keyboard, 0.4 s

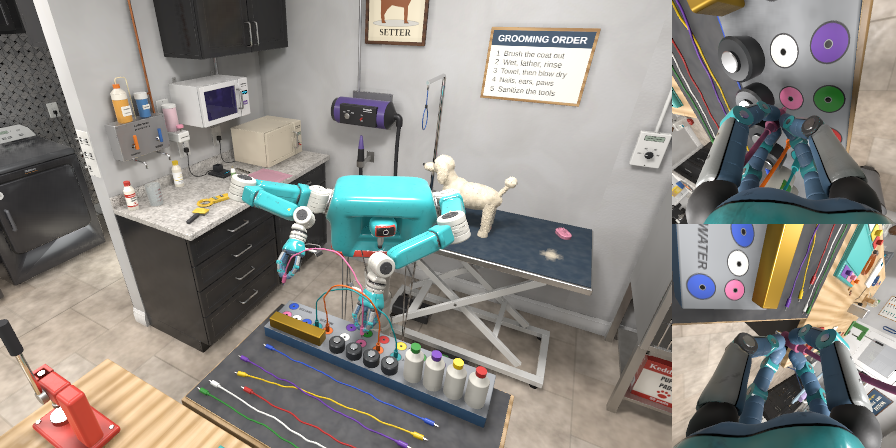R -179 815 1111, -28 71 -65, -70 -62 -37, 11, tips 0 -8 121, 16 0 122, 0 16 122, -7 0 123. L 84 911 958, -25 91 -34, -15 31 94, 3, tips 0 2 122, 14 0 122, 0 -15 122, -6 0 122. Base. Camera 1923, 0 48 88, 100 1 0

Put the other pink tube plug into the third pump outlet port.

R> f69 s9 i1 e4 l9 x11 L> a3 f3 s4 x3 index 1 0 0
